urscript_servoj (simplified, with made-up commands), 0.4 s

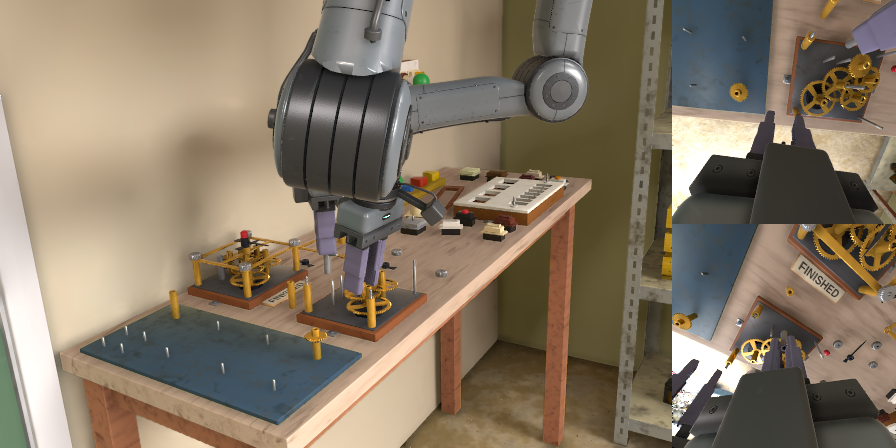R joints 1 -1 -40 91 -4 -92 -1, 346 15 104, 0 0 -100, 70 -72 0, 10. L joints -5 34 -60 116 -3 -78 65, 229 95 95, 21 -1 -98, -6 -100 0, 27. Torso joints 652. Base. Camera -260 836 455, 55 -78 -30, -82 -56 -6
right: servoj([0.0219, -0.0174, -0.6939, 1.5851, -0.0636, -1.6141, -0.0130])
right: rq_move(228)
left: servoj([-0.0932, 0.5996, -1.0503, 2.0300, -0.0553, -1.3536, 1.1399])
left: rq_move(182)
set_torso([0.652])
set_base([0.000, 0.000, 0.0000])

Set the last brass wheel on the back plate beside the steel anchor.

right: servoj([0.0115, -0.0218, -0.7034, 1.6036, -0.2167, -1.6276, -0.2093])
right: rq_move(255)
left: servoj([-0.4088, 0.3038, -0.3925, 1.9916, -0.4677, -1.3995, 0.8000])
set_base([0.000, 0.000, -0.0001])
